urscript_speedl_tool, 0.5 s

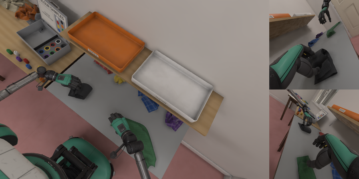R -21 855 148, -18 94 29, -53 -34 78, 60, tips 15 9 124, 21 84 125, 4 85 125, -13 85 122, -28 86 110. L -294 940 399, 54 83 -12, -82 55 16, 35, tips 15 -22 124, 21 -71 125, 4 -72 125, -13 -72 121, -28 -74 109. Base. Camera 978, 10 91 40, 99 -11 0

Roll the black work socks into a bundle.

speedl(in_tool([0.000, 0.000, 0.000, 0.00, 0.00, 0.00]), a=5) # right
rq_move(95) # right
set_thumb([0.000, 0.000, 0.000]) # right
set_index([0.000, 0.000, 0.000]) # right
set_middle([0.000, 0.000, 0.000]) # right
set_ring([0.000, 0.000, 0.000]) # right
set_little([0.000, 0.000, 0.000]) # right
speedl(in_tool([0.000, 0.006, -0.005, -0.22, 0.00, 0.02]), a=5) # left
rq_move(163) # left
set_thumb([0.000, 0.000, 0.000]) # left
set_index([0.000, 0.000, 0.000]) # left
set_middle([0.000, 0.000, 0.000]) # left
set_ring([0.000, 0.000, 0.000]) # left
set_little([0.000, 0.000, 0.000]) # left
set_base([0.000, 0.000, 0.000])
